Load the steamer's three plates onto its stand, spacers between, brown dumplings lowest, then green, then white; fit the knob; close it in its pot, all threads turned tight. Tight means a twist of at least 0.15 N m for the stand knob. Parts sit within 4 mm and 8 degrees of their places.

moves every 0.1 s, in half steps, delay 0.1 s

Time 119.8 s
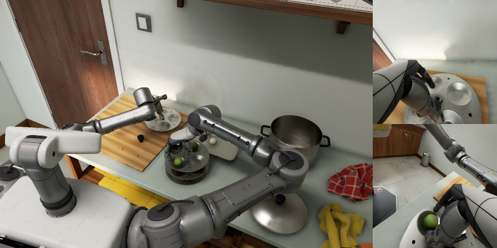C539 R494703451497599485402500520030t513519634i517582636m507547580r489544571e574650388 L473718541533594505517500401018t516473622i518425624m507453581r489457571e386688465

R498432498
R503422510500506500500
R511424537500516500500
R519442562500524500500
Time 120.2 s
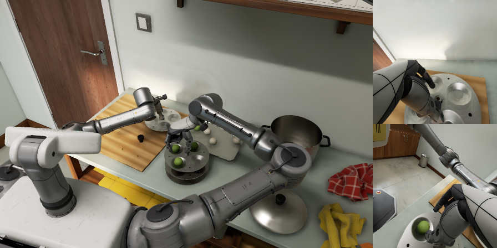C539 R495690453497599486403500523030t513519634i517582636m507547580r489544571e573645387 L473717541533594505517500401018t516473622i518425624m507453581r489457571e386688465

R523470580500532500500e484484527
R526490589500536500500
R526496589500538500500
R526504589502538498500
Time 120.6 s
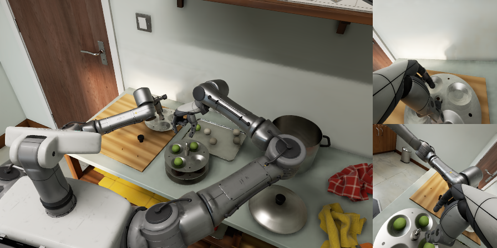C539 R501684473492599486412500548030t513519634i517582636m507547580r489544571e569642394 L473718541533594505517500401018t516473622i518425624m507453581r489457571e386688465

R528514591502538498500
R526526591502536498500e475512538
R526542589502536498500e472518542
R525554585504536498500e472524542
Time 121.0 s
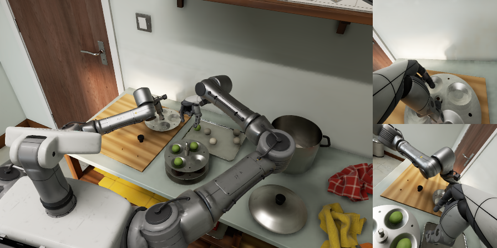C539 R507689493489599488428501570030t513519634i517582636m507547580r489544571e564644401 L473718541533594506517500401018t516473622i518425624m507453581r489457571e386688465

R525564581504536498500
R523570578504534498500
R523572578502532498500
R522570574502532498500
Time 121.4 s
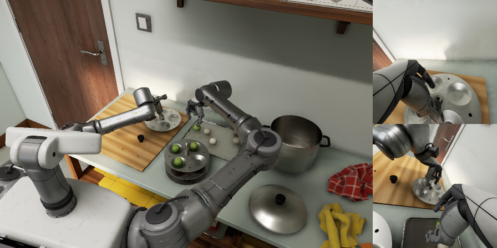C539 R512703510487599491448501585030t513519634i517582636m507547580r489544571e558651410 L473717541533594506517500401018t516473622i518425624m507453581r489457571e386688465

R520568570502530498500
R517558558504526498500
R512542543504520498500
R508524525502512498500
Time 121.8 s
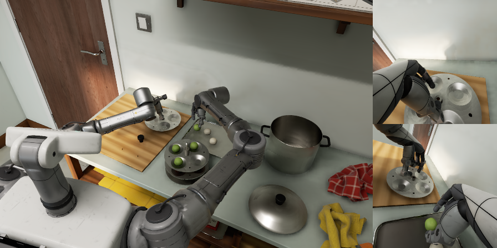C539 R516715524485599494464500593030t513519634i517582636m507547580r489544571e550658417 L473718541533594505517500401018t516473622i518425624m507453581r489457571e386688465

hold
hold
hold
hold
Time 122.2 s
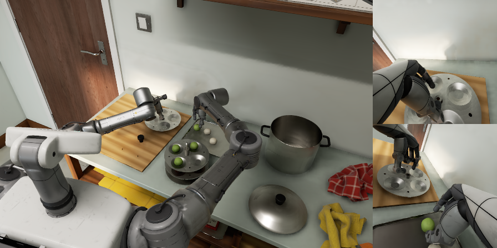C539 R516717525486599495466500594030t513519634i517582636m507547580r489544571e549658417 L473717541533594505517500401018t516473622i518425624m507453581r489457571e386688465

R498516498t501503500i500496500e489508507 L500516500
R496532498t501505500i500495500e487516509 L502532500
R496532498i500495500 L500534498
R498520498502500500500t501504500i500495500 L498524498
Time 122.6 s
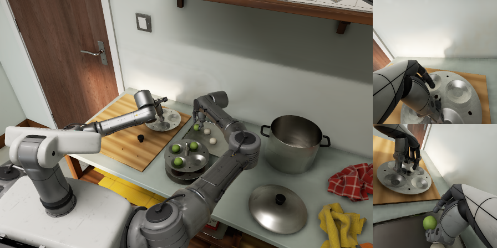C539 R516722525486599495466500594023t514523634i517578636m507547580r489544571e549660418 L473723541533594505516500401018t516473622i518425624m507453581r489457571e386690464

R498506498t501503500i500495500 L498510498
Rt501503500i500494500
Rt501503501i500494500
Rt501503501i500494500
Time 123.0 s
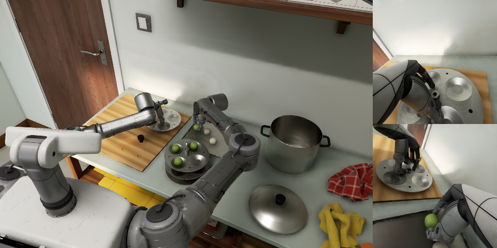C539 R516723525486599495466500594018t514525634i517572636m507547580r489544571e549661418 L473724541533594506517500401018t516473622i518425623m507453581r489457571e386691464

R498496498t500501500i500497499
R498494496t500504499i500496499m500500498r500500498 Li499501500
R498484496m500500497r500500497
R499472494t501508499i501494499m500500496r500500497
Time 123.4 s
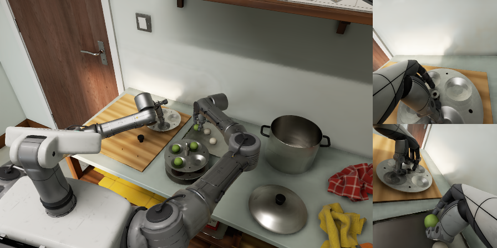C539 R516722525486599495466500594017t514526634i516571636m507547578r489544569e549661417 L473724541533594505517500401018t516474622i517425623m507453580r489457571e386691464

R496458478t501507499m500500497r500500497
R496448455t500506499m500500497r500501498
R496440433t500505499i500493499r500501498
R497438417e553458444 Li499499501e508500499
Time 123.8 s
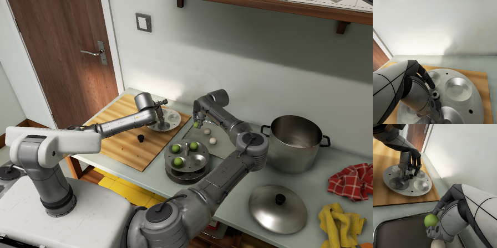C539 R516714519486599496466499594015t515527634i517570636m507547575r489544566e554657413 L473724541533594505516500401018t516474622i517426623m507453580r489457571e386691464

R496438411498498500500e552454438
R494440411
R494442409498498502500
R494446407498498502500
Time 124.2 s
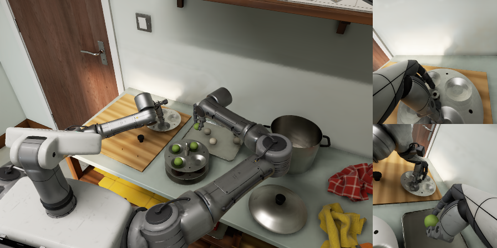C539 R515699498486599496466499594015t515527634i516569636m507547574r489545566e568645396 L473724541533594505516500401018t516474622i517426624m507453580r489457571e387691464

R495460403
R495474399
R495494395498498502500e530484428
R493510395t500506499i501495499e529486424
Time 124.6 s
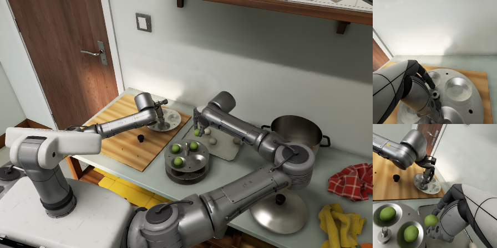C539 R515694480486599496465499594014t515527634i516569636m507547574r489545566e575641384 L473724541533594506516500401018t516474622i517426624m507453580r489457571e387691464

R493522397498498500500t500506499
R495528403t500506499 Li500499500
R495534421498498500500t500505499
R495536447498498502500t499505499
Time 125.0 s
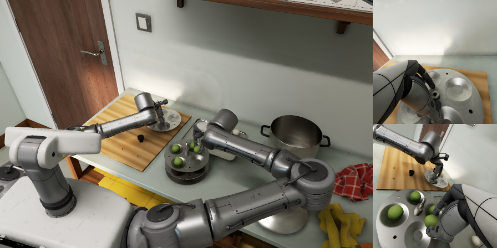C539 R514700458487599496464499593014t515528634i517569636m507547574r489545566e581640364 L473724541533594506516500401018t516474622i517425624m507453581r489457571e387691463

R496532474t499505499
R497524492t499505499
R498514498t499505499
Rt499505499 Li499499500
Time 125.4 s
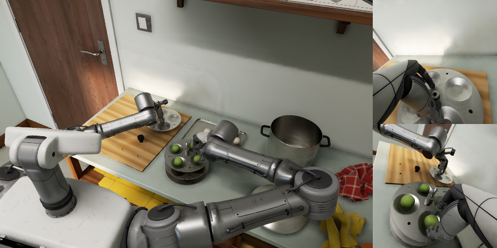C539 R514705454486599495464500593014t515528634i517569636m507547574r489545566e582642362 L473724541533594506517500401018t516474622i517425623m507453581r489457571e387691463

Rt499505499
Rt499505499
Rt499504499i500496499 Lt500499500i500501500
Rt500501500i500499500 Lt501495500i501504500
Rt500499500i500501500
Li501504500
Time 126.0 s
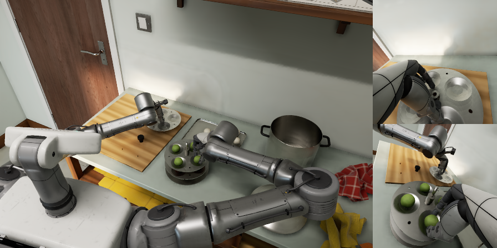C539 R514705454486599495464500593015t515527634i516570636m507547574r489545566e582642362 L473724541533594505517500401015t516471622i518427623m507453580r489457571e387691463

Rt500499500i500501500 Lt501496500i500504500
Rt500499500i500501500 Lt501496500i500504500
Rt500497500i500503500 Lt501496500i500504500
Rt499494499i500507499m500500502r500500502 Lt500502500i501504500
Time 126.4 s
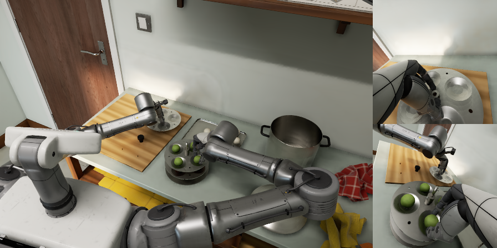C539 R514705454486599495464500593017t514526634i517571636m507547574r489545566e582642362 L473724541533594505517500401009t517467622i518431623m507453580r489457571e387691463

Rt499492499i500510499r500499504 Li500504500
Rt499493500i500509500m500499504r500499504 Lt500497499i500502499m500500499
Rt500497500m500500504r500499503 Lt501491498i501505497m500500497r500500498
Ri500502500r500500502 Lt501486496i502509495m500500496r500500497
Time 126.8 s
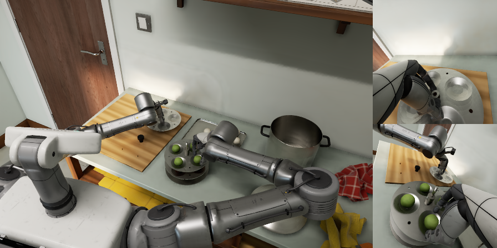C539 R514705454486599495464500593029t513518634i517581636m507547576r489544569e582642362 L473724541533594505517500401008t517468622i518435623m507453580r489457571e387691463

Rt500502500m499501502 Lt500491498i501507497r500500497
Rr500500501 Lt500496499i500504498m500500497r500500497
R498494500 Lt500497499m500500497r500500497
R496482500 Lt500496499i501504499m500500497r500500497
